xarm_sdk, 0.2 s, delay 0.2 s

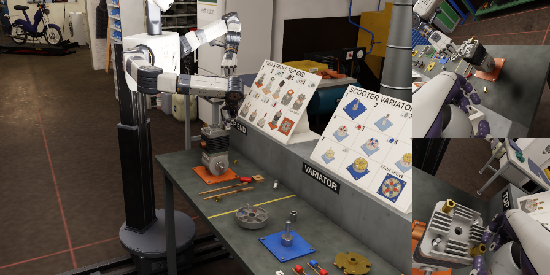R 541 -264 215, 0 1 -100, -54 84 1, 11, tips 17 28 107, 18 65 108, 6 44 74, -10 40 66, -22 39 59. L 391 92 323, 0 1 -100, -21 98 1, 15, tips 17 -26 106, 17 -68 107, 7 -43 74, -10 -40 66, -22 -40 59. Base. Camera 1137 -1717 787, -40 84 -36, 91 43 -1
right.set_servo_cartesian([541.3, -264.2, 214.7, 179.6, 0.6, -147.4])
right.set_gripper_position(97)
right.move_thumb(17.2, 28.4, 106.5)
right.move_index(17.9, 65.3, 108.3)
right.move_middle(6.0, 43.5, 73.9)
right.move_ring(-10.1, 40.5, 65.7)
right.move_little(-21.6, 39.3, 59.4)
left.set_servo_cartesian([390.7, 92.4, 322.8, 179.6, 0.0, -167.9])
left.set_gripper_position(130)
left.move_thumb(16.6, -26.1, 106.3)
left.move_index(17.1, -68.2, 107.3)
left.move_middle(6.5, -43.3, 73.9)
left.move_ring(-9.5, -40.0, 66.1)
left.move_little(-21.6, -39.5, 59.2)
base.move(0.0, 0.0, 0.0)

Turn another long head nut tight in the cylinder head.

right.set_servo_cartesian([539.5, -263.2, 215.4, 180.2, 0.2, -91.2])
right.set_gripper_position(14)
right.move_thumb(17.2, 33.4, 106.5)
right.move_index(18.3, 57.4, 108.4)
right.move_middle(6.0, 43.6, 74.0)
right.move_ring(-10.1, 40.5, 65.8)
right.move_little(-21.4, 39.3, 59.4)
left.set_servo_cartesian([390.3, 92.7, 322.6, 179.7, -0.1, -167.9])
left.set_gripper_position(129)
left.move_thumb(16.6, -25.9, 106.3)
left.move_index(16.8, -68.2, 107.2)
left.move_middle(6.5, -43.4, 73.7)
left.move_ring(-9.6, -40.1, 66.1)
left.move_little(-21.4, -39.5, 58.8)
base.move(0.1, 0.1, 0.0)
